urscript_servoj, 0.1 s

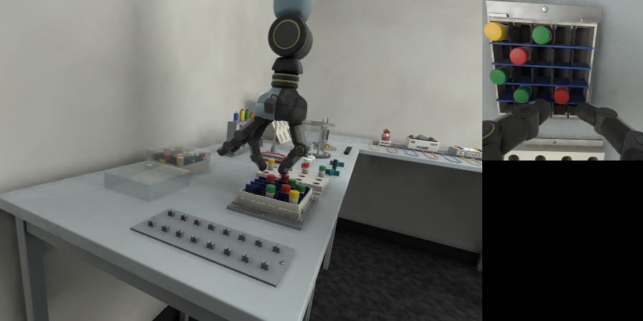R joints -2 62 0 121 0 -4 2, 543 18 86, 2 0 -100, 100 0 2, 28, tips 0 -26 175, 30 125 156, 0 26 178, -30 126 156. Torso joints 788. Camera 352 608 235, 41 -88 -23, -89 -44 9
servoj([-0.0399, 1.0792, -0.0020, 2.1155, -0.0078, -0.0706, 0.0423])
rq_move(208)
set_thumb([0.000, -0.026, 0.175])
set_index([0.030, 0.125, 0.156])
set_middle([0.000, 0.026, 0.178])
set_ring([-0.030, 0.126, 0.156])
set_torso([0.788])

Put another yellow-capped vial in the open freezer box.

servoj([0.0637, 1.0742, -0.0008, 2.0747, -0.0623, -0.0222, -0.0055])
rq_move(207)
set_thumb([0.000, -0.027, 0.175])
set_index([0.030, 0.125, 0.157])
set_middle([0.000, 0.025, 0.178])
set_ring([-0.030, 0.125, 0.157])
